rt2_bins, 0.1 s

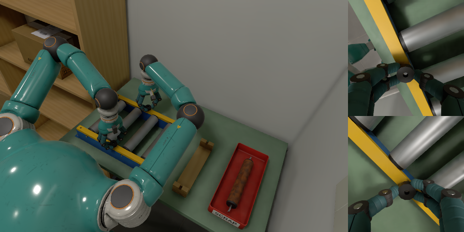R 556 6 92, 0 0 -100, -78 62 0, 18, tips 0 -19 144, 12 15 144, -12 17 145. L 307 5 92, 1 0 -100, 90 -44 0, 18, tips 0 19 144, 12 -17 146, -12 -15 145. Base. Camera -118 -433 861, 64 29 -71, 49 -87 9

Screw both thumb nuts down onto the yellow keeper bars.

0 128 128 128 127 129 82 248 128 128 128 128 128 128 128 128 128 128 128 129 128 128 84 248 128 127 127 128 129 127 128 129 127 128 128 128
